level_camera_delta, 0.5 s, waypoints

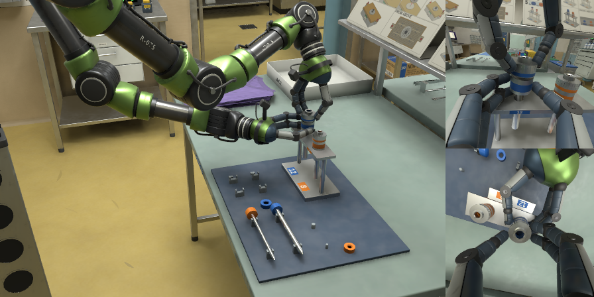R 219 528 1108, -6 100 -1, -62 -3 78, 35, tips 0 -27 145, 12 27 147, -12 25 146. L 210 573 1108, 99 1 15, 15 1 -99, 28, tips 0 27 146, 12 -23 147, -12 -13 147. Base. Camera 735, -1 50 87, 100 2 0

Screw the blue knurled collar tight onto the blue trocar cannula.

R499501501502453495502t500499500i500500500m500502500 L500500500500500500481t500483494i500514496m500513494 B500500500
